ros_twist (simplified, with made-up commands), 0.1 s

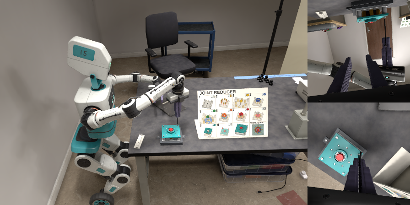R 572 -199 146, 0 0 -100, 89 46 0, 3. L 461 -54 162, 0 -100 -1, 100 0 0, 36. Base. Camera 451 -1253 990, -2 82 -57, 100 -2 -6

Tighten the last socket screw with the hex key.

right_twist: {linear: {x: 0.002, y: 0.006, z: 0.001}, angular: {x: 0.01, y: -0.01, z: 2.28}}
right_gripper: {position: 0.000}
left_twist: {linear: {x: 0.000, y: 0.000, z: 0.000}, angular: {x: 0.00, y: 0.00, z: 0.00}}
left_gripper: {position: 0.036}
cmd_vel: {linear: {x: 0.000, y: 0.000}, angular: {z: 0.00}}
